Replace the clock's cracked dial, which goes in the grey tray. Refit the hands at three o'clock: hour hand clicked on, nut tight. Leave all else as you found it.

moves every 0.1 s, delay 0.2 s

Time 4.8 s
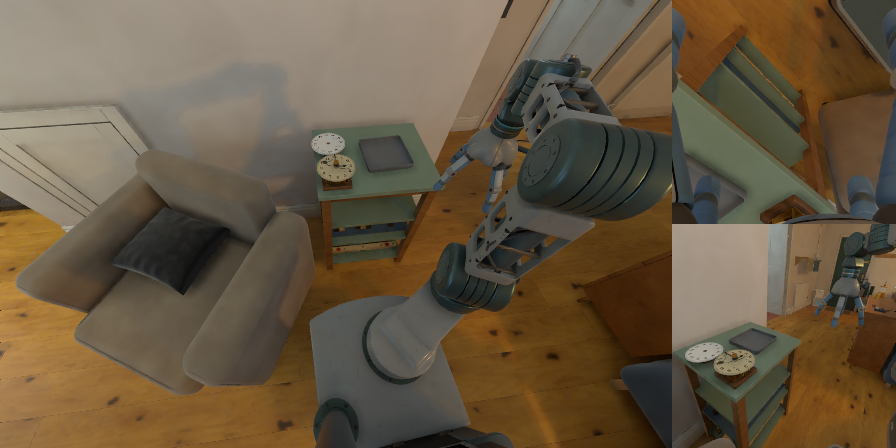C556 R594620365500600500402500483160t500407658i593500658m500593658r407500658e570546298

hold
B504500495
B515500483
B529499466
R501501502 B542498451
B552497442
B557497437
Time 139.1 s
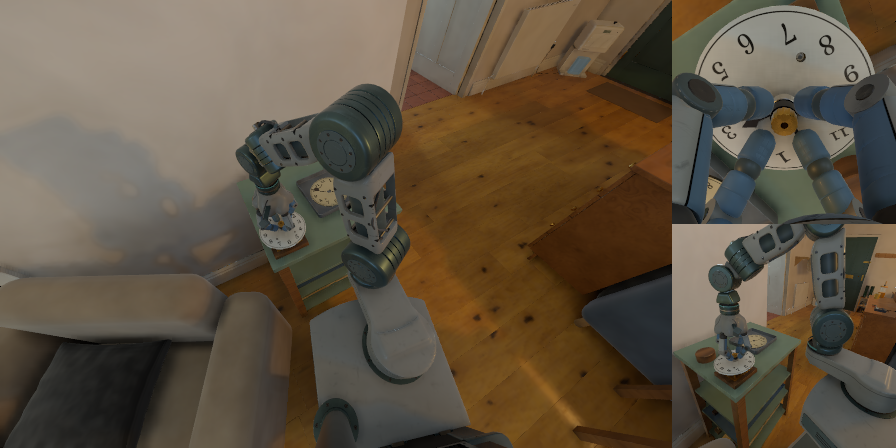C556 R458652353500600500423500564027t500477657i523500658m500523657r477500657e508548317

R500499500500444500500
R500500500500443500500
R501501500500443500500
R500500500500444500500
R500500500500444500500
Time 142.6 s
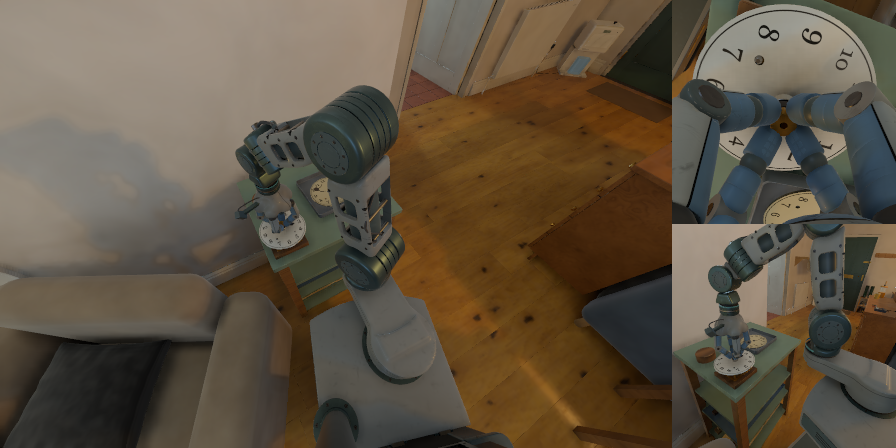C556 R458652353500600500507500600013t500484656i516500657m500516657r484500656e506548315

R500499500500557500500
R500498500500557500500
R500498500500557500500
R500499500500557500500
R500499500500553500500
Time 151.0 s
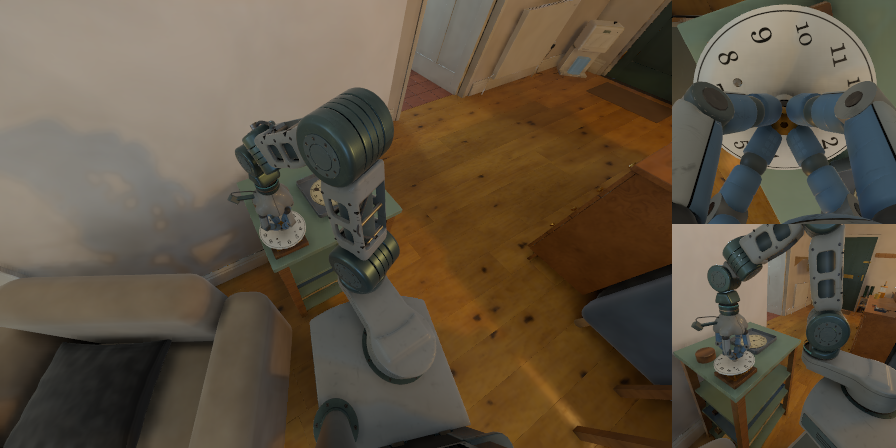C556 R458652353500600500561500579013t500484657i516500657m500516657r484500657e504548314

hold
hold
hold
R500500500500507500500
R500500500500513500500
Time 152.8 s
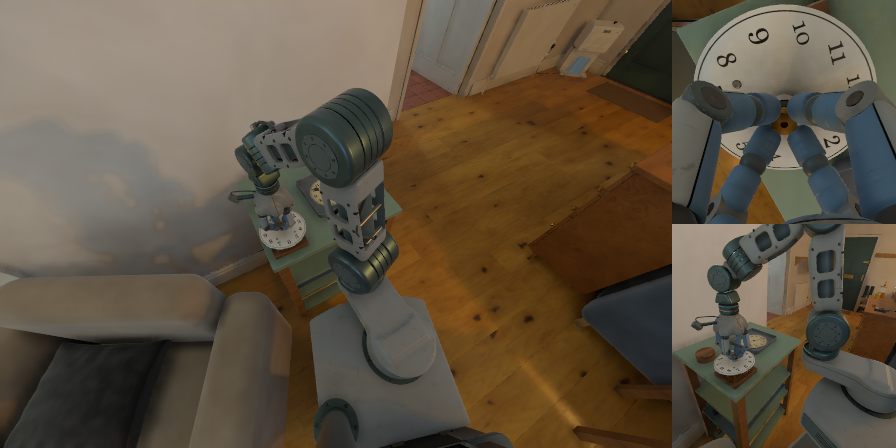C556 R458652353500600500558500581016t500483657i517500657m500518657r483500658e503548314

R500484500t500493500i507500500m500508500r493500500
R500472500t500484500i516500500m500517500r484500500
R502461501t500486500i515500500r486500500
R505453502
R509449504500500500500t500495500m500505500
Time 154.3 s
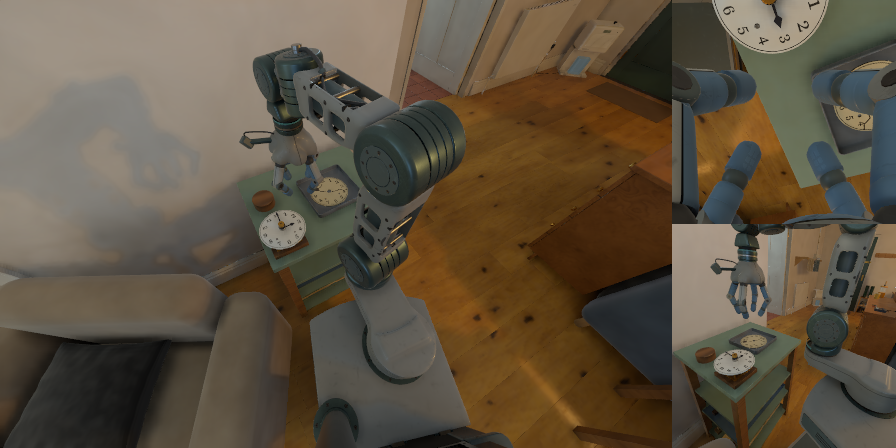C556 R476615360500600500559500581060t500461657i540500657m500539657r461500658e522546304

hold
hold
R500501500
hold
hold
hold
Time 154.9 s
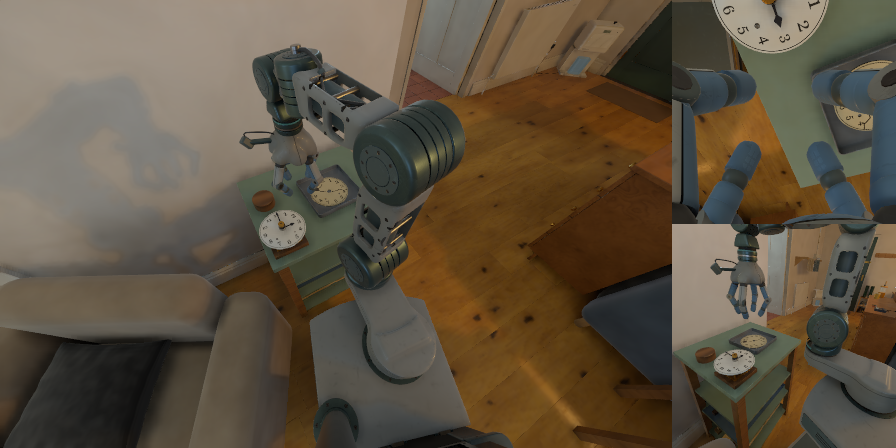C556 R476615360500600500559500581060t500461657i540500657m500539657r461500658e521546304

hold
hold
hold
hold
hold
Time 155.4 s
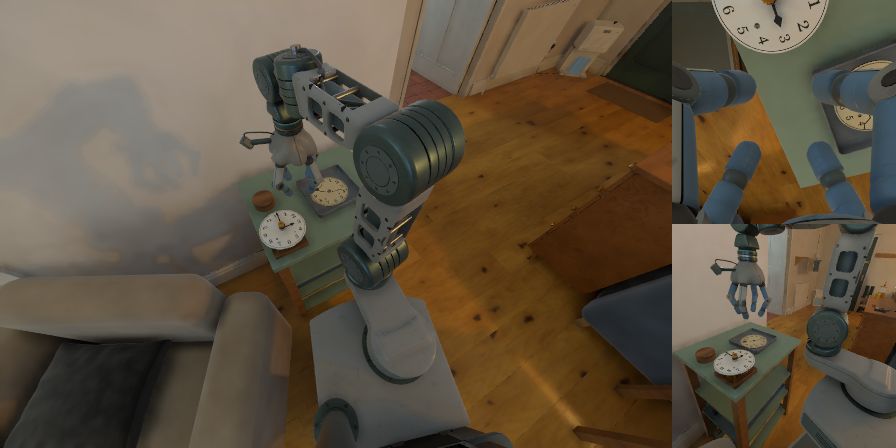C556 R476615360500600500559500581060t500461657i540500657m500539657r461500658e521546304

hold
hold
hold
hold
hold
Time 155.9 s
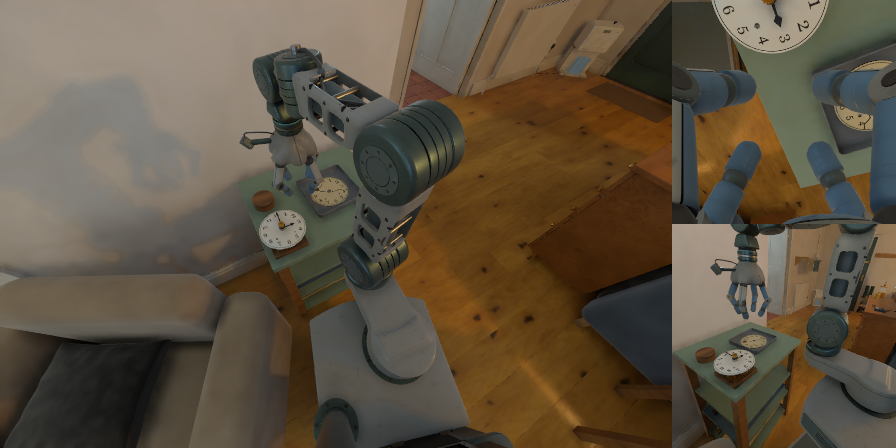C556 R476615360500600500559500581060t500461657i540500657m500539657r461500658e521546304

done
